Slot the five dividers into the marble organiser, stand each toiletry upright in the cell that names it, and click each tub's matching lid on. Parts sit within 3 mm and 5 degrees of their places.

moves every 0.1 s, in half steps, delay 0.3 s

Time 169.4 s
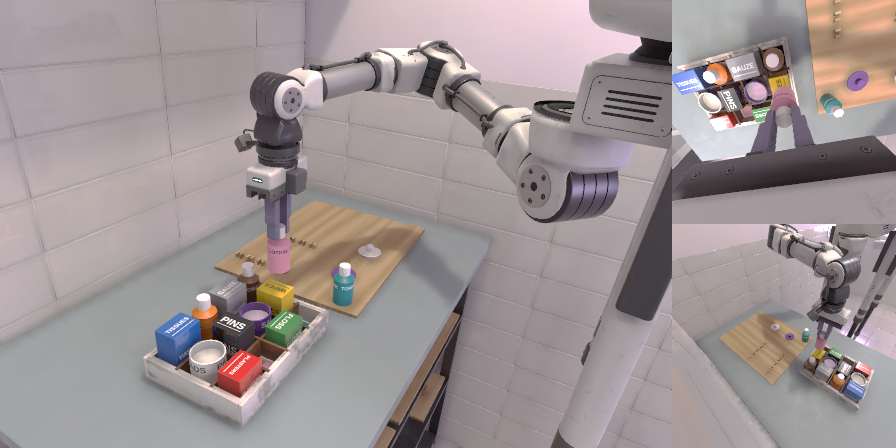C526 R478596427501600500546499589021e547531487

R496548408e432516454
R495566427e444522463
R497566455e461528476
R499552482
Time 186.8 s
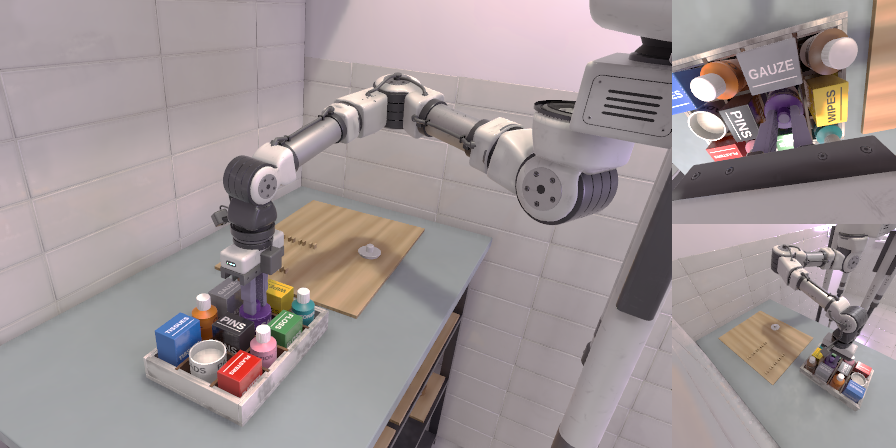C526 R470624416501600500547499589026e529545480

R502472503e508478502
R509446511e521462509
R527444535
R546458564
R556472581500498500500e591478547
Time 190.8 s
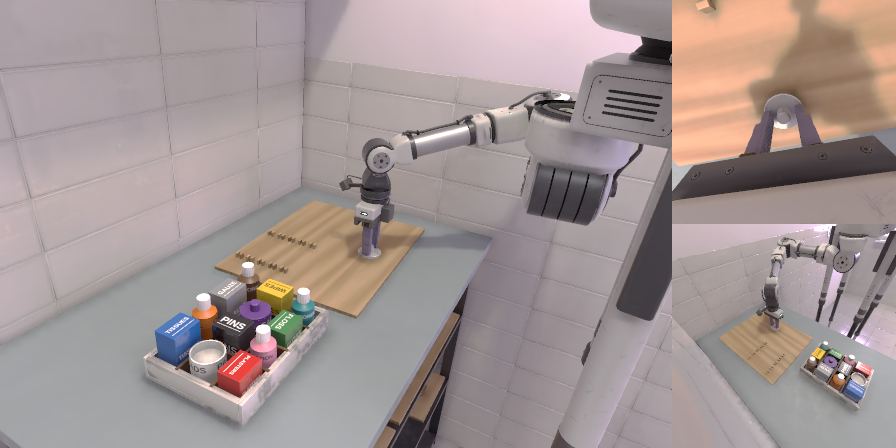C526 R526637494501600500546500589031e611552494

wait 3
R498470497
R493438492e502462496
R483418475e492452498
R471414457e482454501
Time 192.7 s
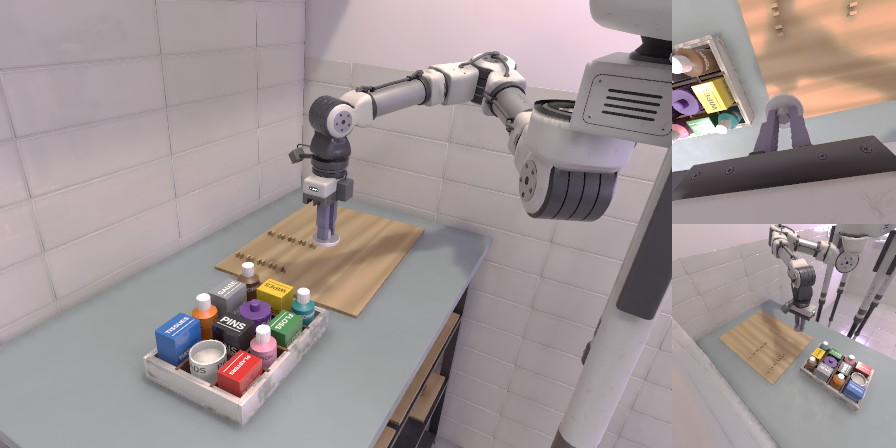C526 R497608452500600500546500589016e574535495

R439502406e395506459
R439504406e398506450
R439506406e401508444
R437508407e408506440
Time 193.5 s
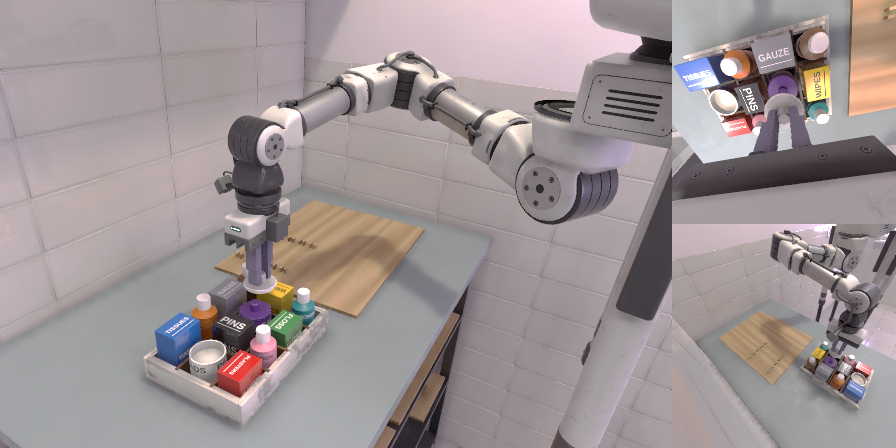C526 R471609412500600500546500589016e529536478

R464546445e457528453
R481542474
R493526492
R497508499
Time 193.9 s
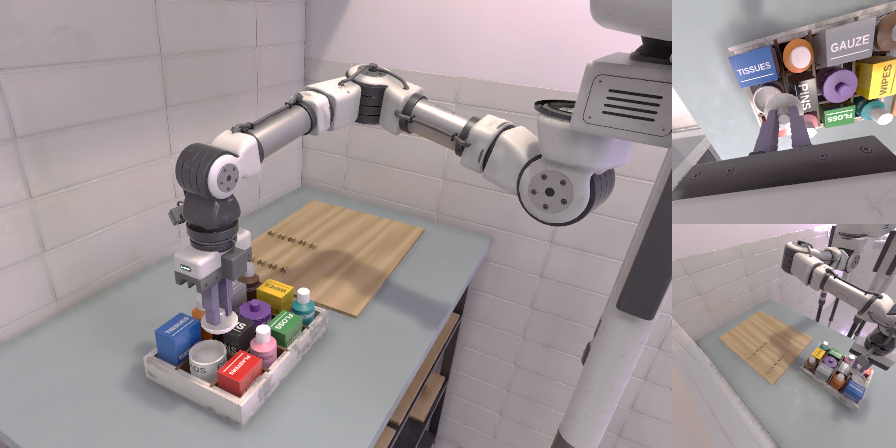C526 R459614395500600500546500589016e512541462

R500502500500502500500
R501500502
hold
hold
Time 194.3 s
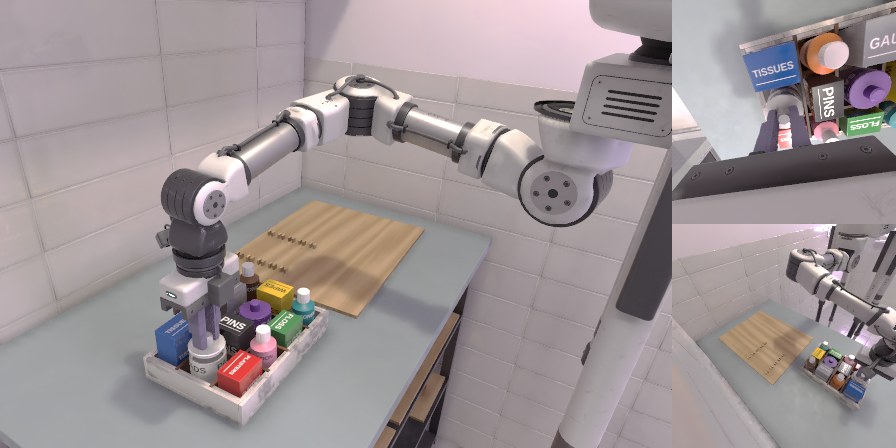C526 R455621390500600500546500589016e509544459

hold
R500504500500498500500
R501510502
R501514502
R500516500
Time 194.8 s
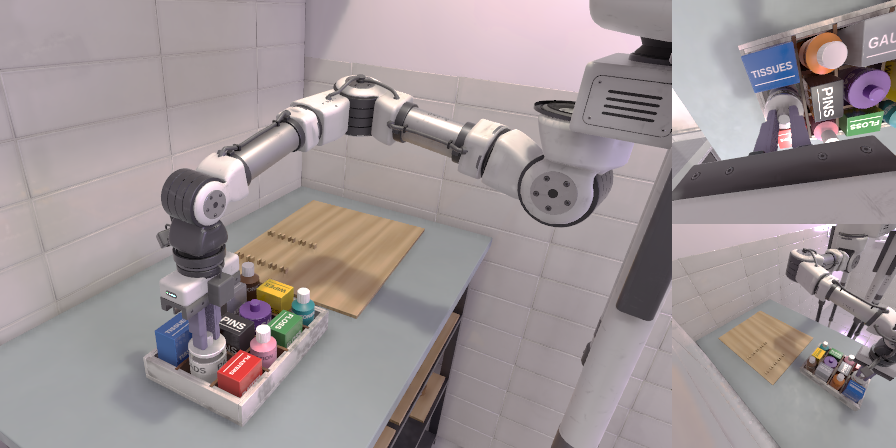C526 R456621390500600500547500588016e509544459

R500516500
R500514500
R500516500
R500518500
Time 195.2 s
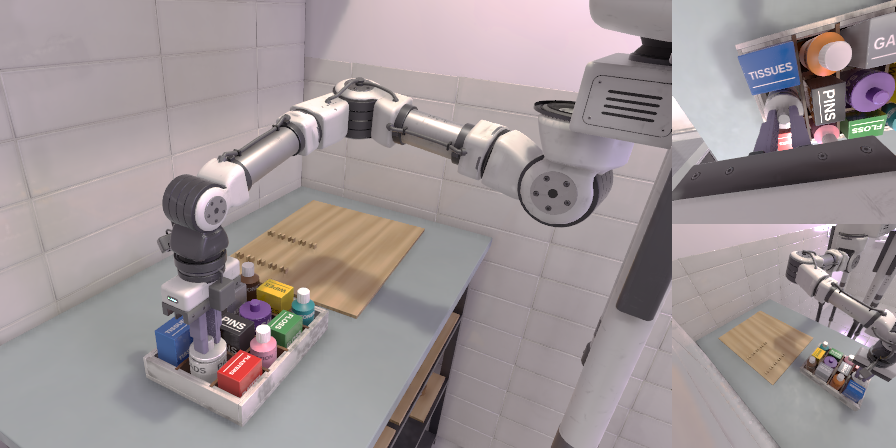C526 R456623390500600500546500589016e509546459

hold
hold
R500508500
R500502500
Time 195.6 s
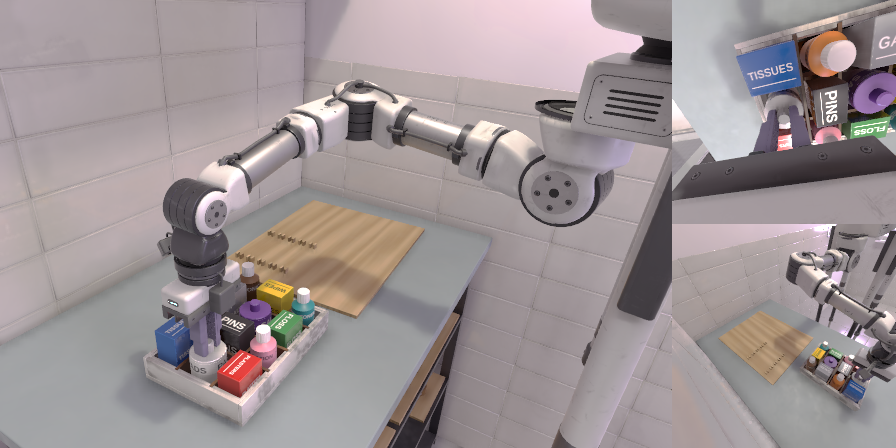C526 R456624390500600500546500589016e509547459

R500500500
hold
R500500500
hold
R500500500500500500515
hold
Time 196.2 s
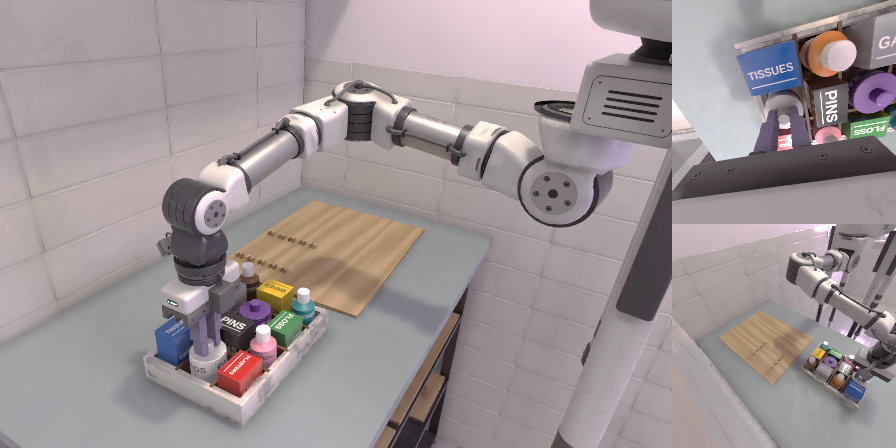C526 R456624390500600500546500589016e509547459

hold
hold
hold
hold
R500470500e502480499
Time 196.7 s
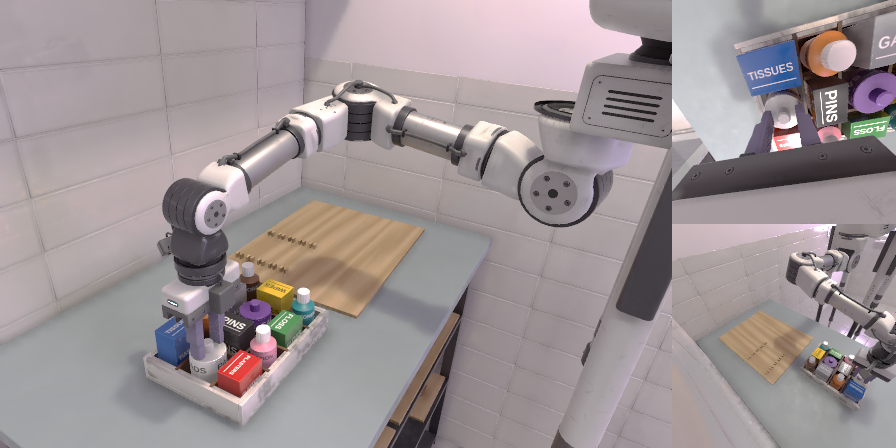C526 R456624390500600500546500589031e509547459

R502438499e508462502
R504412500e515450505
R513402502e517450506
R525398504e523450512
R542408506e532450519
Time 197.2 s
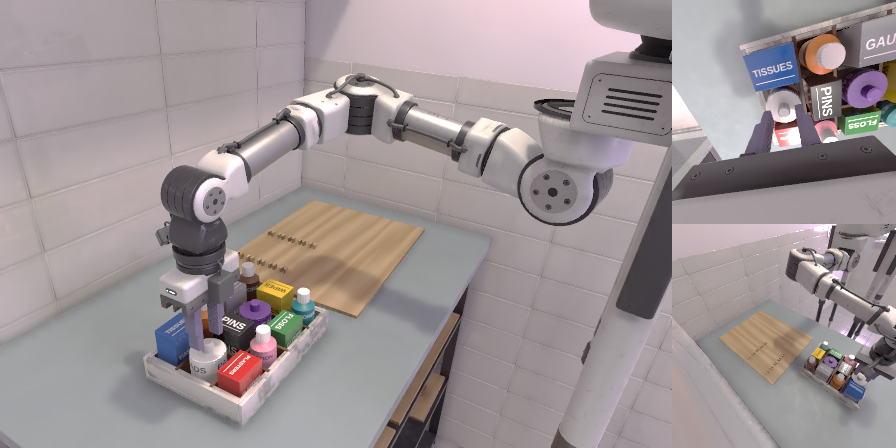C526 R456618390500600500546500589031e510542459

R568438510e541458532
R587468515e547472542
R579490512
R556500509e526506529
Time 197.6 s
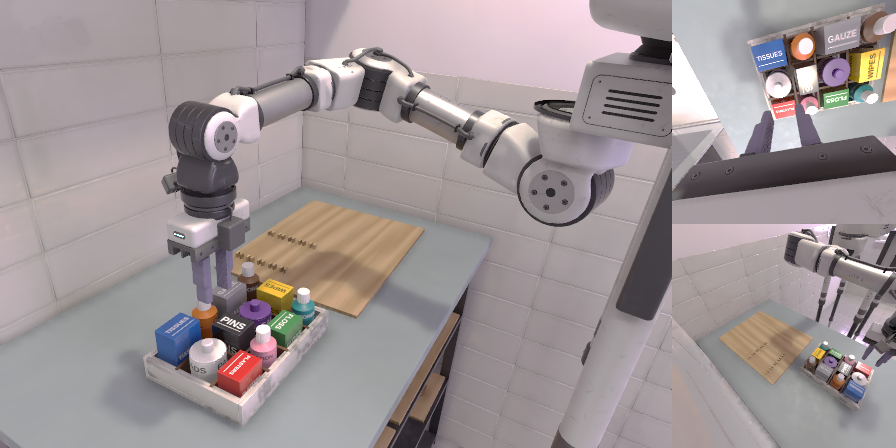C526 R461597391499600500546500589031e515532462

R530502504e510516517
Re504506507
hold
hold
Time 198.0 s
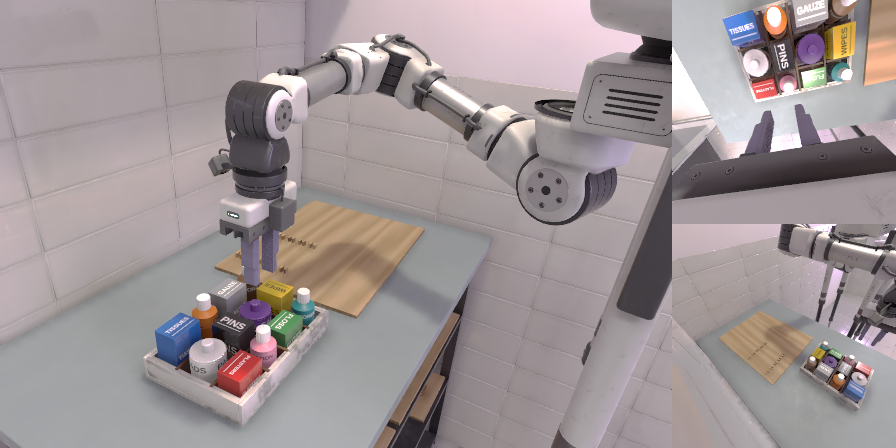C526 R477593393499600500546500589031e523528469

R500500500
hold
hold
hold
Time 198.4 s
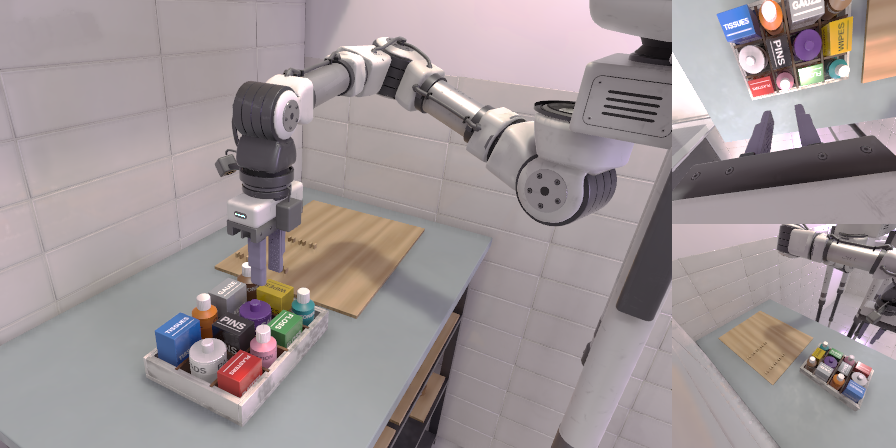C526 R478593393500600500546500589031e524529470

hold
hold
hold
hold
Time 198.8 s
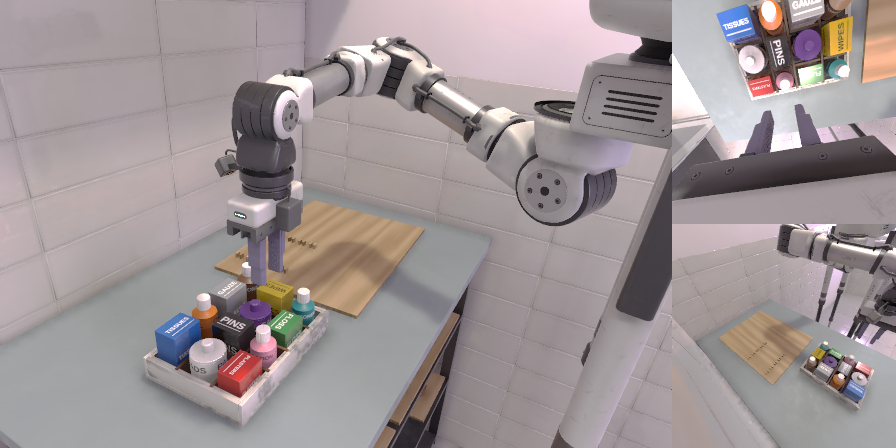C526 R478593393500600500546500589031e524529470

hold
hold
hold
hold
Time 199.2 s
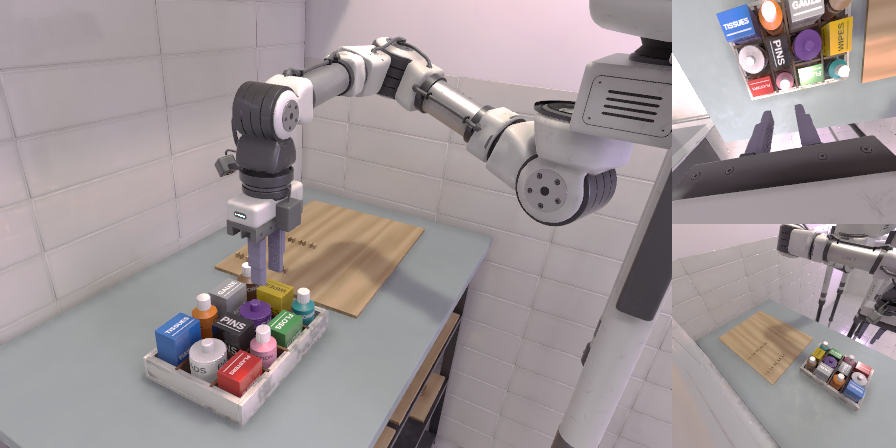C526 R478593393500600500546500589031e524529470

done
